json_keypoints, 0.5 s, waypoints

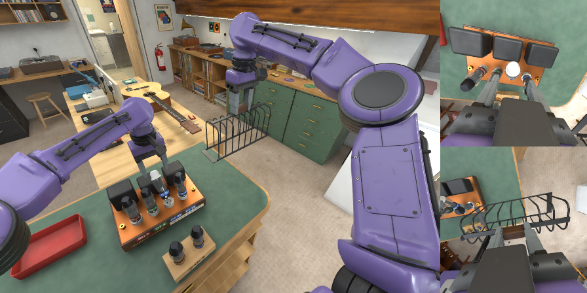R 585 -334 372, 0 0 -100, 17 -99 0, 44. L 600 -21 209, 0 0 -100, 16 -99 0, 61. Base. Camera 128 -38 647, 70 -34 -63, -43 -90 0
{"right": {"points": [585.7, -333.0, 491.9, 579.9, -302.3, 371.8, 590.8, -364.8, 372.0]}, "left": {"points": [600.2, -20.9, 328.8, 606.9, -61.0, 208.9, 593.9, 18.9, 208.7]}, "base": [0.0, 0.0, 0.000]}

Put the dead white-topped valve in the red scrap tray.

{"right": {"points": [585.2, -332.7, 493.1, 580.3, -306.9, 373.0, 589.4, -359.6, 373.2]}, "left": {"points": [600.9, -22.5, 263.4, 608.2, -66.1, 143.5, 594.1, 20.8, 143.4]}, "base": [0.1, 0.0, 0.000]}
